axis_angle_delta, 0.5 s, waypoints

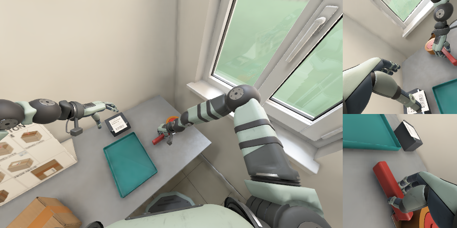R 497 -11 32, -1 -1 -100, 66 75 -1, 15, tips 17 25 104, 20 55 105, 2 50 105, -10 47 102. L 478 222 278, 13 -11 -99, -75 63 -17, 81, tips 13 10 103, 17 -87 105, 4 -89 106, -11 -90 102. Base. Head -8 50. Camera 131 -9 674, 64 -9 -76, -14 -99 0

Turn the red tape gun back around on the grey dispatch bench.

right position: -1.9 -4.4 0.1; rotation: 0.01 0.01 1.00 34.0; gripper: 0.1; thumb: -0.2 3.8 -2.1; index: -0.3 -2.4 -1.0; middle: 0.2 -1.2 -0.5; ring: 0.0 -0.5 -0.2
left rotation: 0.16 -0.79 0.60 0.5; thumb: 0.0 0.0 0.1; index: 0.0 -0.1 -0.1; middle: 0.0 0.0 0.0; ring: 0.0 0.0 0.0
base: 0.0 0.0 0.0
